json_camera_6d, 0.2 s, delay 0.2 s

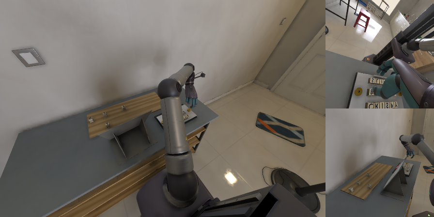R 204 -35 781, 0 71 70, 18 69 -70, 40, tips 15 19 124, 24 75 125, 6 75 125, -10 40 66, -21 39 60. Base. Head -31 44. Camera 1410, 0 -71 -70
{"arm": {"position": [0.204, -0.035, 0.781], "rotation": [0.983, -0.128, 0.128, 0.181, 0.690, -0.701], "gripper": 0.040, "thumb": [0.015, 0.019, 0.124], "index": [0.024, 0.075, 0.125], "middle": [0.006, 0.075, 0.125], "ring": [-0.010, 0.040, 0.066], "little": [-0.021, 0.039, 0.060]}, "base": [0.000, 0.000, 0.000], "head": [-0.537, 0.776]}

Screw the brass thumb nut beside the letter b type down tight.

{"done": true}
